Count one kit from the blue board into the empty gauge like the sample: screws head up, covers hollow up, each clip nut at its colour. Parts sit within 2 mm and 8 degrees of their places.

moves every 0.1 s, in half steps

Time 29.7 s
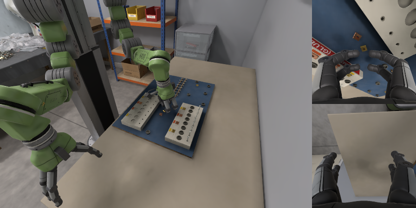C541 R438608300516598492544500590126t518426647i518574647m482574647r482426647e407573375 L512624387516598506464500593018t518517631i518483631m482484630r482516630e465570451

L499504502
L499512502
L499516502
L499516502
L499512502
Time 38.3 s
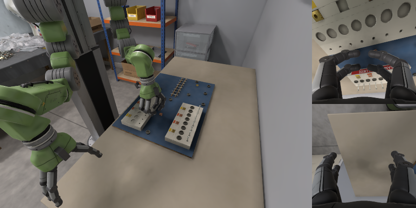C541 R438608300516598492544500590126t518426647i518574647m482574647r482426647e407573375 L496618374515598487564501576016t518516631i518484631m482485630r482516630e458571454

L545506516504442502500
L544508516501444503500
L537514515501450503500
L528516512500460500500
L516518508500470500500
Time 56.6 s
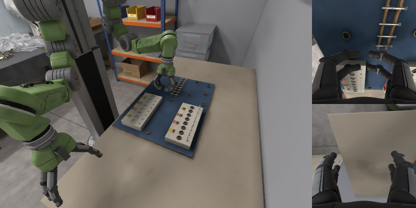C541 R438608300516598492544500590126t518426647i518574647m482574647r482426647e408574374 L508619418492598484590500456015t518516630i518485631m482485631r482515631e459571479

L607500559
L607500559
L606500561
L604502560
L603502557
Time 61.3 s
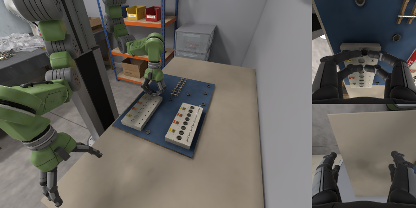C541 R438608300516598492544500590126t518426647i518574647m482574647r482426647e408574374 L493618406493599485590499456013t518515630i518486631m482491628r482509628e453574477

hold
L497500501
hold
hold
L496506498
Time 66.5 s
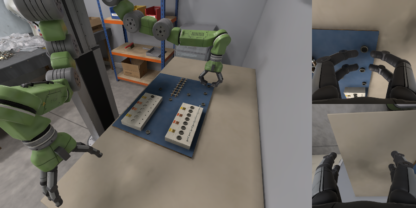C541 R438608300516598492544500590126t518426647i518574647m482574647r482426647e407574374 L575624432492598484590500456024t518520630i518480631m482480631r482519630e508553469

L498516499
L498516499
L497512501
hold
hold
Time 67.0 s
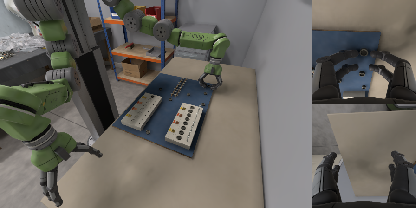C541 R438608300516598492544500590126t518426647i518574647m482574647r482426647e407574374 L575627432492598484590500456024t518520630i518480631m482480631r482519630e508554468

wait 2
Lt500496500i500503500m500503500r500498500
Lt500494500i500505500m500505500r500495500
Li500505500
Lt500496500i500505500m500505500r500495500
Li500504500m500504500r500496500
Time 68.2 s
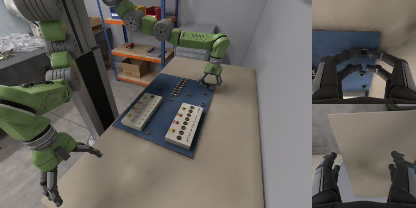C541 R438608300516598492544500590126t518426647i518574647m482574647r482426647e407574374 L575627432492598484590500456013t518516630i518486630m482489629r482511628e508554468

L480464494
L454460485
L425468475
L401480465
L387488458
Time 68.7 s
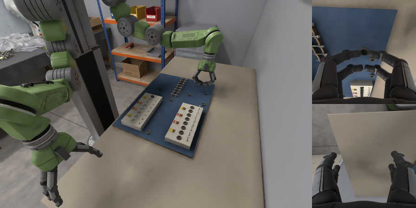C541 R438608300516598492544500590126t518426647i518574647m482574647r482426647e407574374 L561619426493599484590499456013t518515630i518486630m482491628r482509628e494561469

L381494457
L381498457
Re501502498 L381498457e424520504
L381498457
L381496457
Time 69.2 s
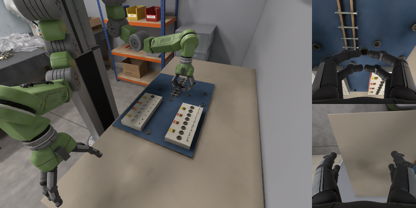C541 R438608300516598492544500590126t518426647i518574647m482574647r482426647e408574374 L532618415494599484590499456013t518515630i518486630m482491628r482509628e472569470

L381498457
L381496457
L382498458
L393498463
L406502468
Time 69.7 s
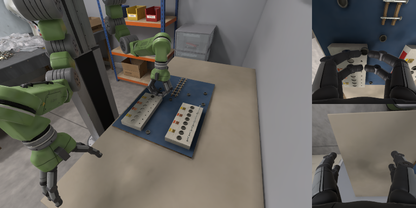C541 R438608300516598492544500590126t518426647i518574647m482574647r482426647e408574374 L498617403494599484590499456013t518515630i518486630m482491628r482509628e457573473

L430508475
L452514484
L476510494i500505499m500500501r500500501
L491504500t500498499i500503499m500499501r500502501
hold
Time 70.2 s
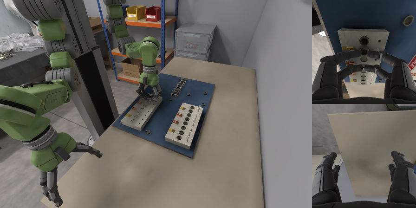C541 R438608300516598492544500590126t518426647i518574647m482574647r482426647e408574374 L487619398493599484590500456013t518515630i518486631m482491629r482509628e454575474

Li500504498
hold
L496504498
L495510493
L496510494
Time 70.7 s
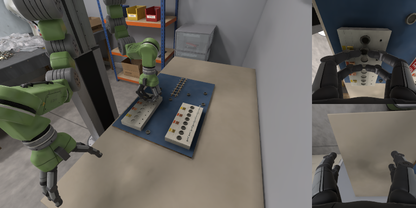C541 R438608300516598492544500590126t518426647i518574647m482574647r482426647e408574374 L486621397492598484590500456013t518515630i518486631m482490629r482511629e454575473

L499506497
L498502499
L497502501
hold
L499500502
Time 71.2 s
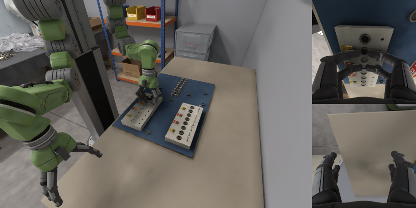C541 R438608300516598492544500590126t518426647i518574647m482574647r482426647e408574374 L486622397493598484590500456013t518515630i518486631m482490629r482511629e454576473

L499500502
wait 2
Lt500499499i500502499
Lt500499500i500501500
Lt500501500i500499500m500499500r500501500
Lt500502500i500498500m500498500r500502500
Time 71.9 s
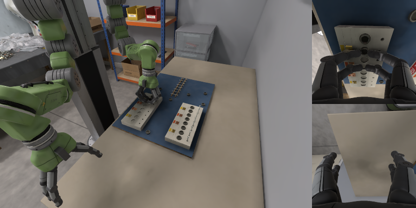C541 R438608300516598492544500590126t518426647i518574647m482574647r482426647e408574374 L486622397493598484590500456014t518516630i518486631m482490629r482511629e454576473

Lt500503500i500497500m500497500r500503500
Lt500505500i500495500m500493501r500506501
Li500495500m500492501r500507501
Lt500502500m500493501r500506501
Li500498500m500496501r500504501
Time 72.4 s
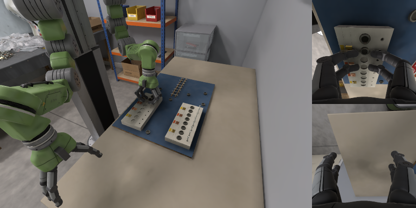C541 R438608300516598492544500590126t518426647i518574647m482574647r482426647e408574374 L486622397493598484590500456024t518521630i518480631m482481630r482518630e454576473

hold
L503492508
L505482516
L514478534
L525486557
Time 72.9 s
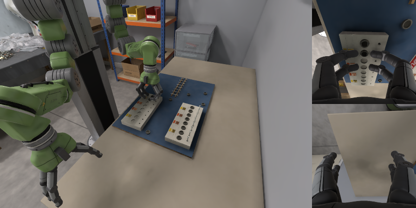C541 R438608300516598492544500590126t518426647i518574647m482574647r482426647e408574374 L488619401493598484590500456024t518520630i518480631m482481630r482519630e454575475

L535496576
L541500591
L541504591
L539510583
L529516566
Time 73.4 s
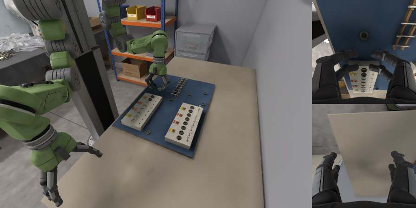C541 R438608300516598492544500590126t518426647i518574647m482574647r482426647e408574374 L499620424492598483590500456024t518520630i518480631m482481630r482520630e450575486

L519522546
L510520528
hold
hold
hold
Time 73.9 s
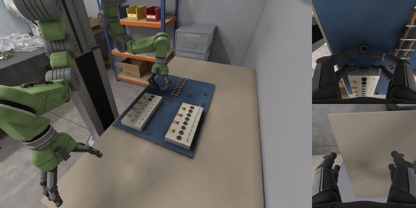C541 R438608300516598492544500590126t518426647i518574647m482574647r482426647e408574374 L501623428492598484590500456024t518520630i518480631m482481630r482520630e448576488

L501508503
L503518504
L501518503
L499514502
hold
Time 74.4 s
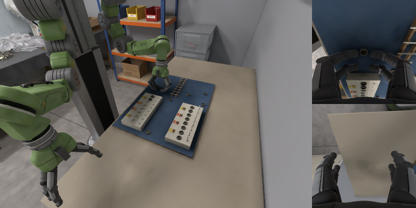C541 R438608300516598492544500590126t518426647i518574647m482574647r482426647e408574374 L501627428492598484590500456024t518520630i518480631m482481630r482520630e448577488

L498502504
hold
hold
Lt500496500i500503500m500503500r500497500
Lt500493500i500505500m500505500r500495500
Li500505500
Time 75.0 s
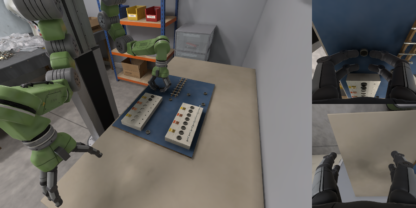C541 R438608300516598492544500590126t518426647i518574647m482574647r482426647e408574374 L501627429493598484590500456019t518517630i518482631m482483630r482518630e448577488

Li500505500m500505500r500495500
Lt500498500i500504500r500496500
Lt500501499i500502498m500501499r500499499
Lt500499498i500505497m500503498r500497498
Lm500503498
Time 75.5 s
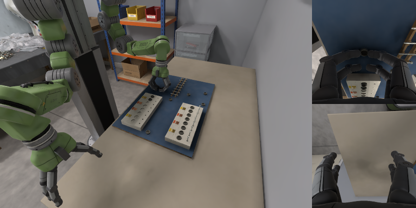C541 R438608300516598492544500590126t518426647i518574647m482574647r482426647e408574374 L501627429493598484590500456014t518515630i518485630m482487630r482513630e448577488

L499496502t500496498i500506498m500504498r500496498
L496478498r500497499
L492458489
L482450461m500502500
Re500502500 L467454432m500501500r500499500e519480472
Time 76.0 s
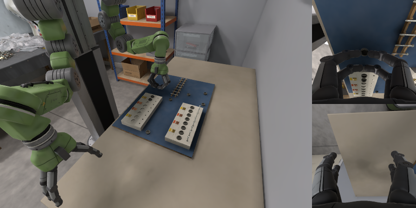C541 R438608300516598492544500590126t518426647i518574647m482574647r482426647e408574374 L499620425493598484590500456014t518515630i518486631m482491628r482509628e449575486

L455468407
L447482392
L444494386
L444498386
L446502394
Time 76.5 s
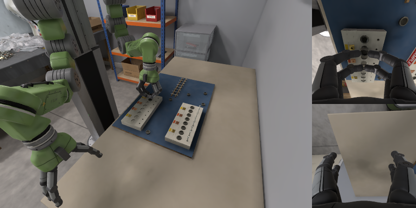C541 R438608300516598492544500590126t518426647i518574647m482574647r482426647e408574374 L486616396493599485590500456013t518515630i518485631m482492628r482508628e455573471

L454506409
L467514434
L479520458497498501500
L489516481
hold
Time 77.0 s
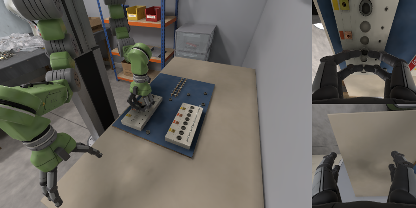C541 R438608300516598492544500590126t518426647i518574647m482574647r482426647e408574374 L478619379493599485590500457013t518515630i518485631m482492628r482508628e455573460

L499500502
hold
L499500502
L497506501
L495510497
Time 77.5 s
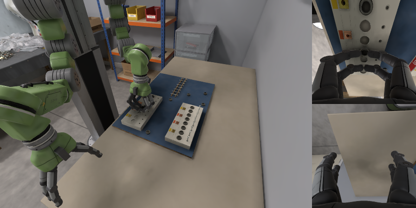C541 R438608300516598492544500590126t518426647i518574647m482574647r482426647e408574374 L477620379493598484590500457013t518515630i518485631m482492628r482508628e455573460

L497508496
L501504498
L500502500
L497502501
L497502501
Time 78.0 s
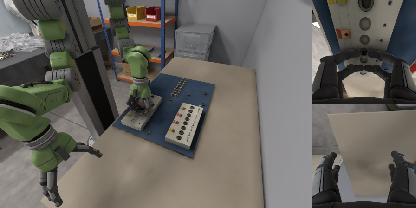C541 R438608300516598492544500590126t518426647i518574647m482574647r482426647e408574374 L477622378493598484590500457013t518515630i518485631m482492628r482508628e455574459

hold
hold
Lt500497499i500505498
Lt500499499i500502499
Lt500501500i500499500m500499500r500501500
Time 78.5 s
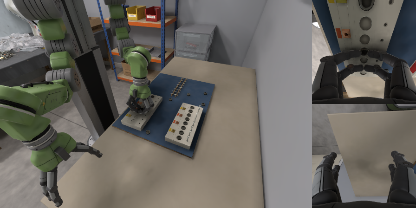C541 R438608300516598492544500590126t518426647i518574647m482574647r482426647e408574374 L477622378493598484590500457013t518515630i518486631m482492628r482508628e455574459

Lt500502500i500498500m500498500r500502500
Lt500503500i500497500m500497500r500503500
Lt500505500i500495500m500493501r500508501
Lm500491502r500509502
Lm500492502r500508502
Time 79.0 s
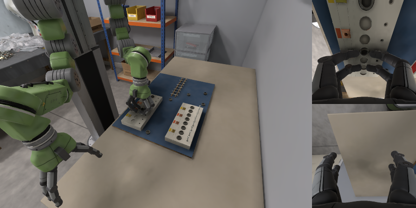C541 R438608300516598492544500590126t518426647i518574647m482574647r482426647e408574374 L477622378493598484590500457022t518520630i518481631m482486629r482515629e455574459

hold
Lm500497501r500503501
L501498503500502500500
L507486508500506500500
L517476515500512500500
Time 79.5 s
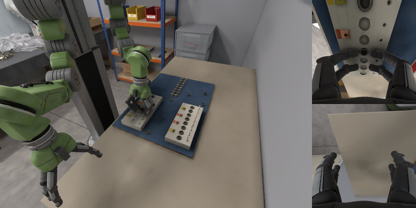C541 R438608300516598492544500590126t518426647i518574647m482574647r482426647e408574374 L478621378492598484589500455024t518521630i518480631m482480630r482520630e456573459

L535480529500522500500
L552488542500534500500
L567494554500544500500
L576498561500548500500
L582500564500552500500
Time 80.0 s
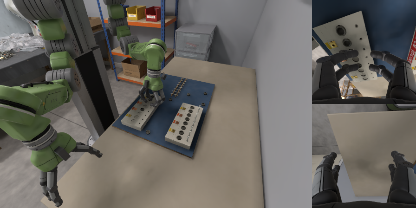C541 R438608300516598492544500590126t518426647i518574647m482574647r482426647e408574374 L492618390487598487570500429024t518521630i518480631m482480630r482520630e461570463

L582502564501552498500
L574506558501546498500
L562512550501540498500
L543520535501530498500
L525524522501520498500
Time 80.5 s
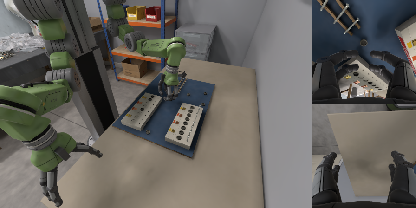C541 R438608300516598492544500590126t518426647i518574647m482574647r482426647e408574374 L510621404483598494537500407024t518521630i518480631m482480630r482520630e469566465

L511516510
L502504505498502499500
L498500504
hold
hold
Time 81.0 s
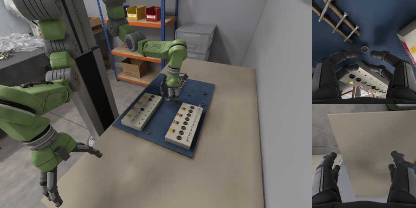C541 R438608300516598492544500590126t518426647i518574647m482574647r482426647e408574374 L512623405483598494533500406024t518521630i518480631m482480630r482520630e469567465

L500508500
L499516502
L499518502
L499514502
hold
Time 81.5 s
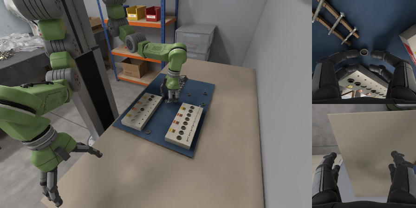C541 R438608300516598492544500590126t518426647i518574647m482574647r482426647e408574374 L512627405484598494533500406024t518521630i518480631m482480630r482520630e469568465

L498502504
hold
hold
Lt500496500i500503500m500502500r500497500
Lt500494500i500505500m500505500r500495500
Li500505500
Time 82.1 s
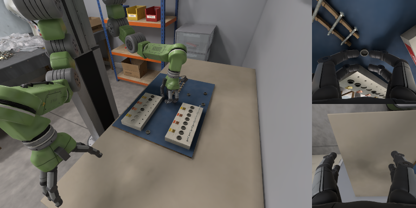C541 R438608300516598492544500590126t518426647i518574647m482574647r482426647e408574374 L512627405484598494534500406017t518516630i518483631m482483630r482517630e469569465

Lt500496500i500505500m500505500r500495500
Lm500504500r500496500
Lt500501499i500503498m500502499r500498499
Lt500499499i500506497m500503498r500497498
Lt500499499i500505497
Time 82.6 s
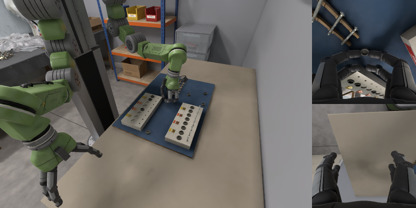C541 R438608300516598492544500590126t518426647i518574647m482574647r482426647e408574374 L512627405484598494534500406014t518516630i518486630m482488629r482512629e469569465

L499496502t500496498i500505498m500504498r500496498
L497480501500496500500m500503499r500497499
L493462496500488500500t500496498
L479452480500474500500i500506498
L460450464500464500500t500497499i500504499m500499501r500501501
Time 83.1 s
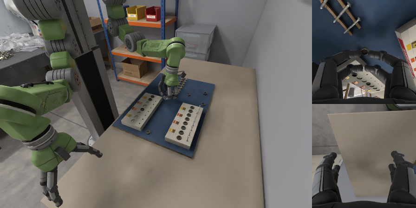C541 R438608300516598492544500590126t518426647i518574647m482574647r482426647e408574374 L509619402485599492546500411013t518515630i518486631m482491628r482509628e468567465

Re501502498 L441460445500454500500t500498499e479494485
L426474433500448500500
L419486425499446502500
L419496425499444502500t500497499
L418502427499444502500t500496499i500506498m500502500r500498500
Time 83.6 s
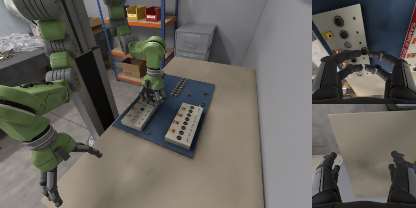C541 R438608300516598492544500590126t518426647i518574647m482574647r482426647e408574374 L489615382491599486583500444013t518515630i518486631m482490629r482510629e461569459

L421502430499446502500t500495498
L429504437497450501500i500507497m500503499r500497499
L441510448498456499500
L456516462498468499500m500501500r500499500
L472520477499480502500t500496498m500499500r500501500
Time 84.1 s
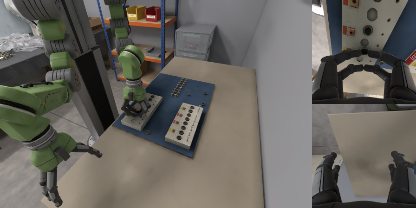C541 R438608300516598492544500590126t518426647i518574647m482574647r482426647e408574374 L474617368497599484597499477013t518515631i518486632m482492628r482507628e455571451

L487514491499490502500t500497498i500506497m500498501r500502501
Lt500497499i500505498
hold
Lm500499501r500501501
L499500502t500498499i500504498
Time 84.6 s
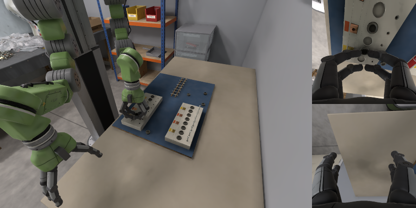C541 R438608300516598492544500590126t518426647i518574647m482574647r482426647e408574374 L472619366497599483598500481013t518515631i518486632m482491629r482509629e454572450

L497506496m500499501r500501501
L495510493r500501500
L498506495i500503498m500499500
L501504498m500499500r500501500
hold
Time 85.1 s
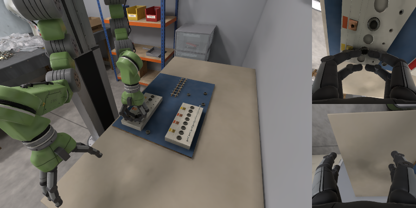C541 R438608300516598492544500590126t518426647i518574647m482574647r482426647e408574374 L472621365497599483598500481013t518515631i518486632m482490630r482510630e454572449

L498502499t500497498i500504498m500501500r500499500
Li500505498m500502499
L499500502
Lr500499499
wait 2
Lt500498499i500503499
Lt500500501i500501500r500500501
